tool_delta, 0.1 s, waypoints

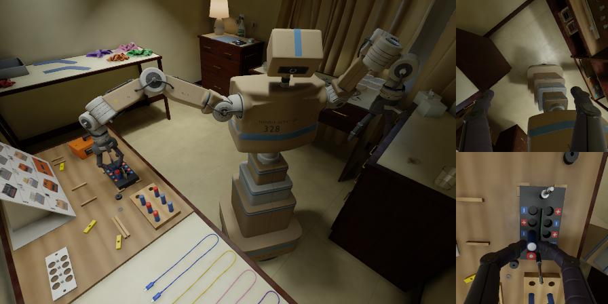R -473 665 695, 1 100 0, 71 -1 71, 13, tips 0 -15 146, 0 14 146. L 507 443 643, 0 100 0, -97 0 -25, 126, tips 0 75 146, 0 -74 147. Base. Camera 1556, 1 64 77, 100 -2 0

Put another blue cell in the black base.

R501500509501501501487t500509497i500488495 L500501500500500500500 B500500500
